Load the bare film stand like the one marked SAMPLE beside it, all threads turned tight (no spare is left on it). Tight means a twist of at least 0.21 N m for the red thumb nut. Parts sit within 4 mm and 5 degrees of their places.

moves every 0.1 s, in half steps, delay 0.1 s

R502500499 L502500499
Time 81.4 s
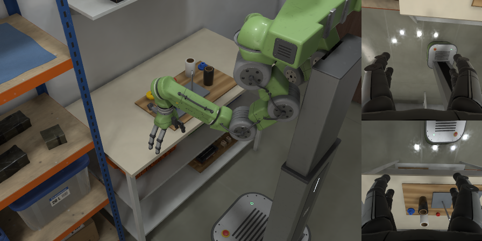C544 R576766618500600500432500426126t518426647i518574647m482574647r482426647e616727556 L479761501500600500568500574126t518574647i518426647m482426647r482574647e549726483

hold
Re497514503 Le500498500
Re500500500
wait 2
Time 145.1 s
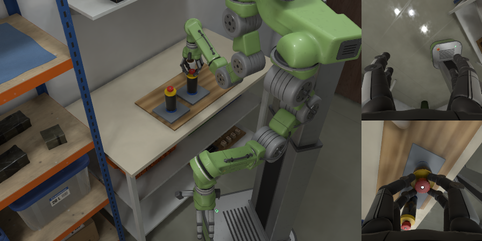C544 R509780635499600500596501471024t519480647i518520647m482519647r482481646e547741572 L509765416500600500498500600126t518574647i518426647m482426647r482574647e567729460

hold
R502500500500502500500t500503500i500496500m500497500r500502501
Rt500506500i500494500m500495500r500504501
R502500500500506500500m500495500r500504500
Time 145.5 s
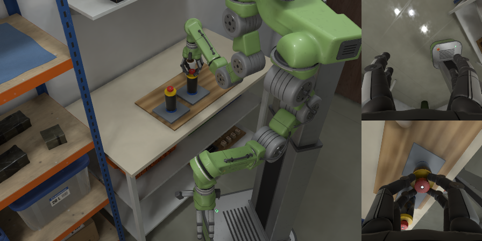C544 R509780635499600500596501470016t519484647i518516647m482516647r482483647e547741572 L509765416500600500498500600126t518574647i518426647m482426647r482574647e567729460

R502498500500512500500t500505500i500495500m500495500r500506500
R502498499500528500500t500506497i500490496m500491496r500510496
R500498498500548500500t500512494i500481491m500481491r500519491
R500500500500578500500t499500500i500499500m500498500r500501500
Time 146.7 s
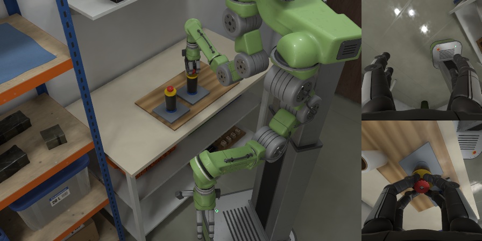C544 R509780635499600500515500401006t519489646i518511646m482512646r482489646e548736571 L510765416500600500498500600126t518574647i518426647m482426647r482574647e567729460

R500498500500538500500i500495498m500496498r500505498
R500498500500540500500t500505498i500491496m500492497r500508497
R500498500500540502500t500506498i500490496m500491496r500510496
R500498500500540502500m500490496
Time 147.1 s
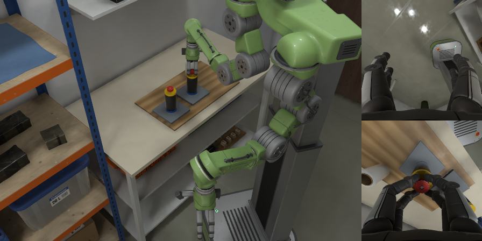C544 R509780635499600500490500401006t519489646i518511646m482512646r482489646e548735570 L510765416500600500498500600126t518574647i518426647m482426647r482574647e567729460

R500498500498544500500i500490496r500510496
R500498500498572500500m500491497
R500498500498602500500t499504498i500492496m500493497r500509496
R500498500500616500500i500493497m500494498r500508497
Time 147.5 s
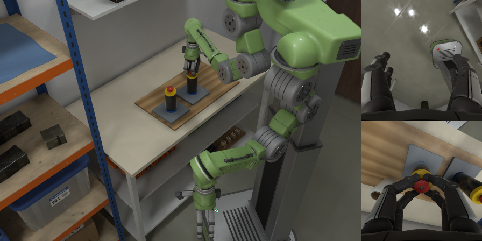C544 R509780635499600500442499419005t519490646i518511646m482511646r482489646e548732570 L510765416500600500498500600126t518574647i518426647m482426647r482574647e567729460

R500498500500620500500t499503499r500507498
R500498500498622501500
R500498500498620501500t499504498m500493497r500508497
R500498500498620500500m500494497
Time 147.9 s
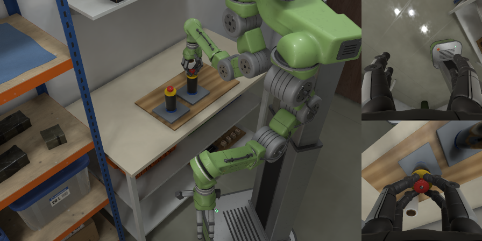C544 R509780635499600500400499492006t519489646i518511646m482511646r482488646e548727569 L510765416500600500498500600126t518574647i518426647m482426647r482574647e567729460

R500500500498620500500i500494498m500495498r500507497
R500498500500620500500t500504499
R500498500500622502500t500506498i500492497m500492497r500509496
R500498500498622501500i500491496m500491497r500511496
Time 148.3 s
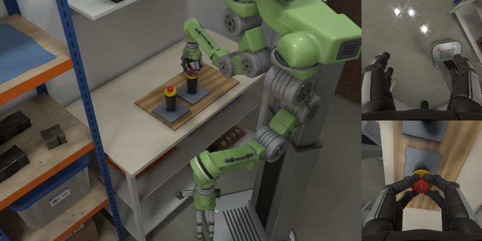C544 R509780635499600500430499572005t519489646i518510646m482511646r482488646e549723569 L510765416500600500498500600126t518574647i518426647m482426647r482574647e567729460

R500498500498620501500r500510496
R500498500498620500500t499504498i500492497m500493497r500509497
R500498500500620500500i500494497m500494497r500507497
R500498500500620500500t499503499i500495498m500496498r500506498
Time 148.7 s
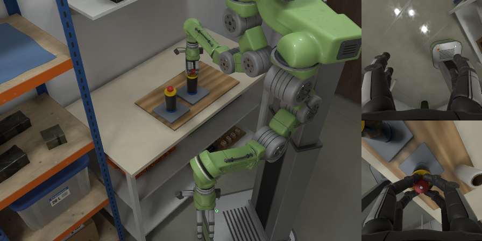C544 R509780635499600500511500599005t519489646i518510646m482511646r482488646e549718569 L510765416500600500498500600126t518574647i518426647m482426647r482574647e567729460

R500498500500620502500
R500498500500622502500i500494498m500494498r500507498
R500498500498622501500i500493497r500507497
R500500500498620500500
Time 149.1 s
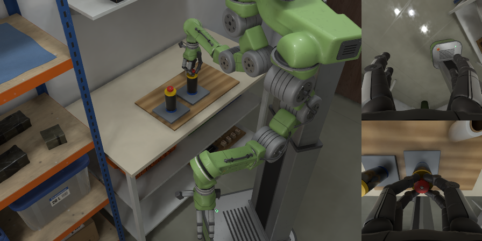C544 R509780635499600500589501546006t519489646i518511646m482512646r482489646e549718569 L510765416500600500498500600126t518574647i518426647m482426647r482574647e567729460

R500500500498612500500i500494497m500494498r500505498
R500498500500572500500t500502499i500495498m500495498r500504498
R500498500500528500500r500504499
Ri500495498
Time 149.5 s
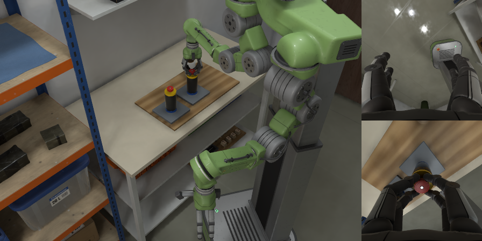C544 R509780635499600500600501504006t519489646i518511646m482512646r482488646e549717569 L510765416500600500498500600126t518574647i518426647m482426647r482574647e567729460

Ri500494498r500505498
Ri500495498m500496498r500504498
R500498500500496500500t500501500i500498500m500499500r500501500e500508500
R500498500500492500500t500499500i500501500m500501500r500499500
R502498500500474500500t500498500i500501500m500501500r500498500
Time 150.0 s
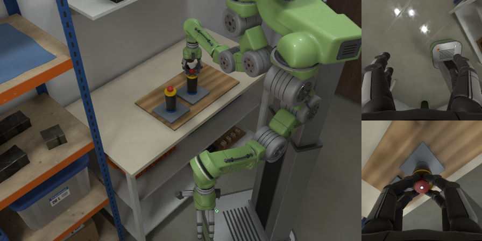C544 R509780635499600500600501507007t519489646i518512647m482513646r482488646e549719569 L510765416500600500498500600126t518574647i518426647m482426647r482574647e567729460

R502500500502450500500t500497500i500502500m500502500r500498500
R502500500502420500500t500497500i500502499m500503500r500497500
R502500500500394500500t500495500i500505499m500506500r500495500
R502500500500382500500t500495500i500505499m500507500
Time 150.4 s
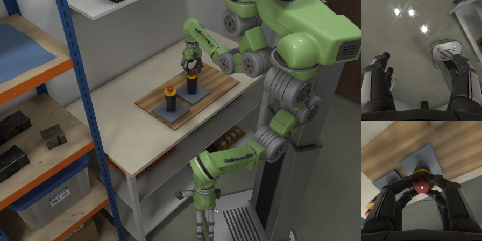C544 R509780635499600500588501548013t519486646i518515647m482515646r482485646e549721569 L509766416500600500498500600126t518574647i518426647m482426647r482574647e567729460

R502500500502380500500i500504500m500506500
R502500500502378500500m500502500r500498500
R502500499502378500500t499499500
R502500499500380500500
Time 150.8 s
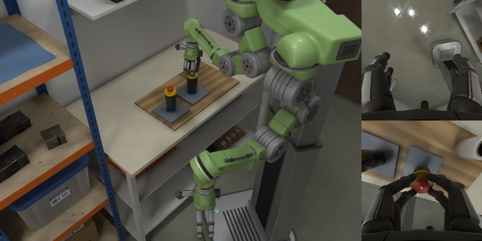C544 R509780635499600500518500598021t519482646i518519646m482521646r482481646e549724569 L509765416500600500498500600126t518574647i518426647m482426647r482574647e567729460

R500498500500380500500
R502498500502378500500
R502500500502378500500
R502500500502380500500
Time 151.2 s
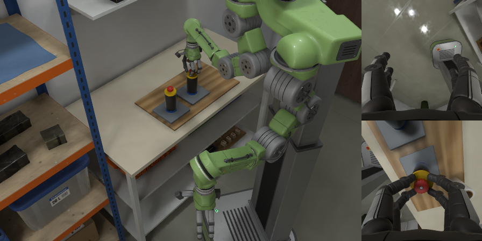C544 R509780635499600500436499577022t518481646i518519646m482520646r482481646e548728569 L509765416500600500498500600126t518574647i518426647m482426647r482574647e567729460

R502500500502380500500
R502500499502380500500
R502500499502378499500
R500498500502378499500
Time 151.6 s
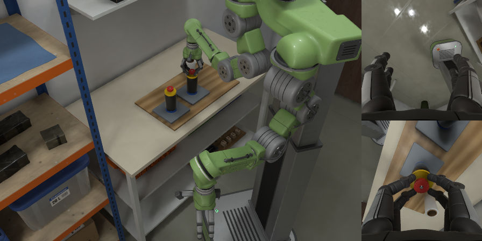C544 R509780635499600500401499489022t518481646i518519646m482520646r482481646e548731570 L509765416500600500498500600126t518574647i518426647m482426647r482574647e567729460

R502498500500378500500
R502500500500380500500
R502500499502380500500
R500500498502380500500
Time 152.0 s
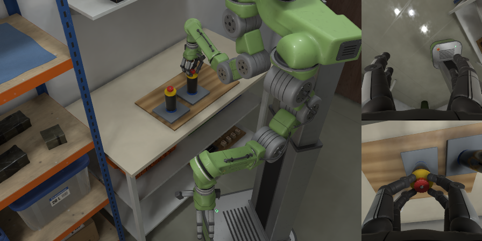C544 R509780635499600500446499416022t518481646i518519646m482520646r482481646e548734570 L509765416500600500498500600126t518574647i518426647m482426647r482574647e567729460

R502498500502380500500
R502500500502378499500
R502498500502378500500
R502500499502380500500
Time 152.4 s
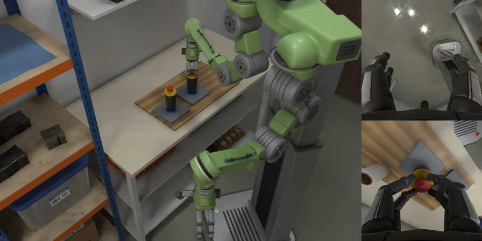C544 R509780635499600500531500405022t518481646i518519646m482520646r482481646e547738571 L509765416500600500498500600126t518574647i518426647m482426647r482574647e567729460

R502500499502380500500
R500498500502378500500
R502498500502386500500
R502500499500428500500
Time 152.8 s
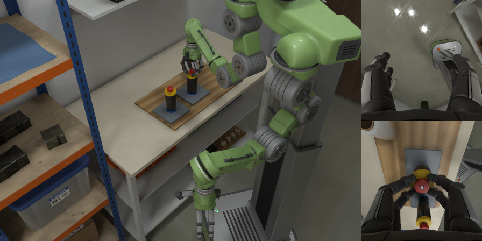C544 R509780635499600500588501453022t518481646i518519646m482520646r482481646e547741572 L509765416500600500498500600126t518574647i518426647m482426647r482574647e567729460

R502500499500474500500
hold
hold
Rt500501500i500498500m500499500r500502500
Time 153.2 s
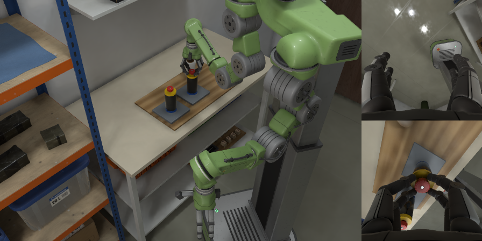C544 R509780635499600500596501473022t518481646i518519646m482520646r482481646e547742572 L509765416500600500498500600126t518574647i518426647m482426647r482574647e567729460

R502498500500502500500t500504500i500496500m500496500r500505500
R502500500500506500500
R502500500500510500500i500496500r500505500
R502500499500526500500t500504500i500496500m500496500r500504500
